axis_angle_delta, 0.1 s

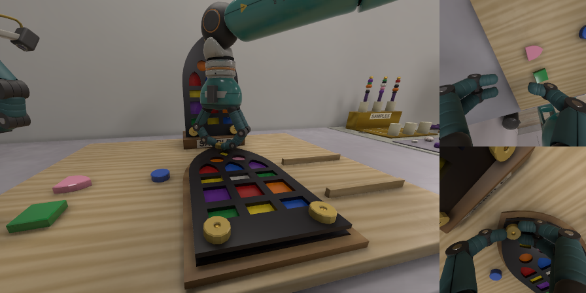R 554 24 858, 0 0 -100, -36 -93 0, 15, tips 0 -17 129, 12 16 130, -12 15 131. L 376 299 934, 0 1 -100, -14 -99 0, 44, tips 0 31 129, 12 -30 130, -12 -30 131. Base. Camera 192 5 980, 95 5 -31, 6 -100 0

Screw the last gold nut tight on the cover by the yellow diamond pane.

right position: 0.0 0.0 0.0; rotation: 0.00 0.00 -1.00 25.8; gripper: 0.1; thumb: 0.0 1.7 -1.1; index: 0.0 -1.7 -0.9; middle: 0.0 -1.6 -0.9
left gripper: 4.4; thumb: 0.0 0.0 0.0; index: 0.0 0.0 0.0; middle: 0.0 0.0 0.0
base: 0.0 0.0 0.0
